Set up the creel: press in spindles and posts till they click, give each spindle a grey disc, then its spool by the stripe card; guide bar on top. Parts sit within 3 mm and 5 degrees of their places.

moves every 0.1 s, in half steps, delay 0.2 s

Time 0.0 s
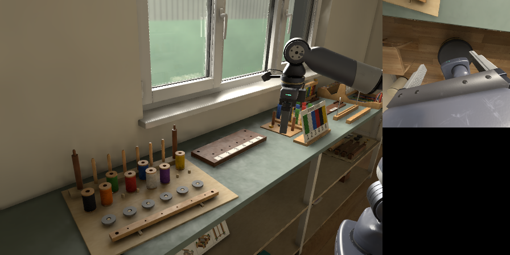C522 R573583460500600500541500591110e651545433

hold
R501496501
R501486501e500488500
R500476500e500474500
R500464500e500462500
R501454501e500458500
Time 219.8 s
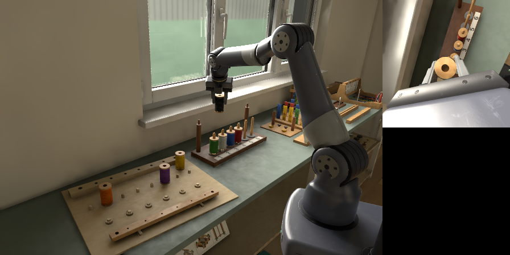C522 R536595559513591540596499472042e572520467

R584520566501526499500
R583524565501526499500
R581528564500524500500
R574536559501522501500
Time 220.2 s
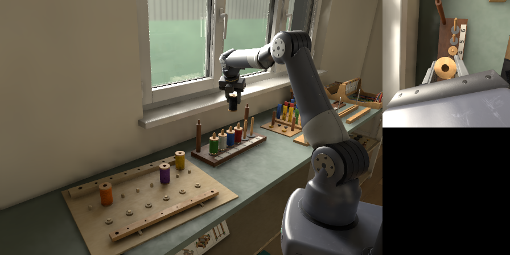C522 R555599574521591536588499452042e575527478

R565544552501518499500
R543544534501512499500
R524542516500508500500
R510534505
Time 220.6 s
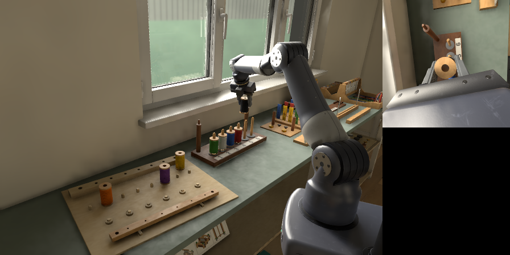C522 R570608586527591533579499439042e578536488

R503526500
R500512497503500500500
hold
R500498497500500500500
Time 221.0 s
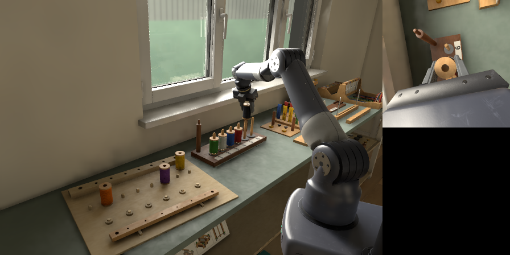C522 R572615588527591532578499437042e578538490

R499498499
hold
hold
hold
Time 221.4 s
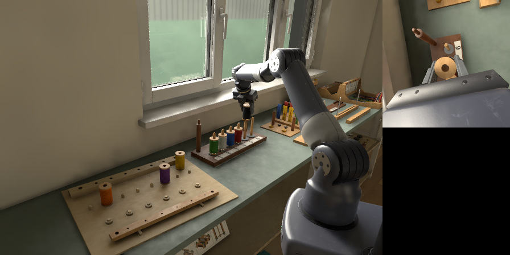C522 R572616588527591532577499437042e578539490

R500498497
R499498496
hold
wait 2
R500506497
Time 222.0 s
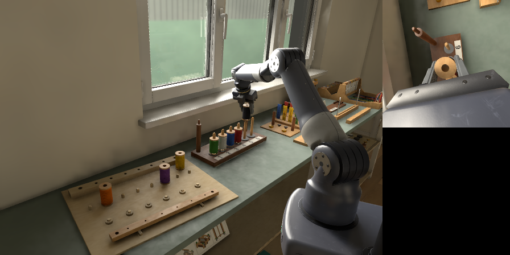C522 R571616587527591532577499437042e578538490

R500516497
R500530497
R500544497
R500564497
R501576499
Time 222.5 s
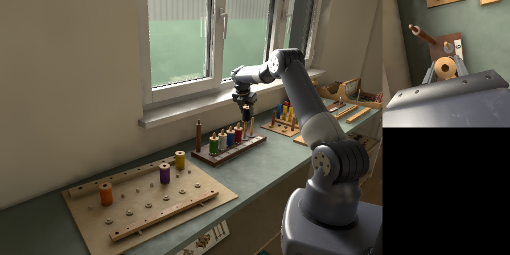C522 R571621587527591532577499437042e578540492

R501576499
R501564499
R499542499
R499522499500500500510
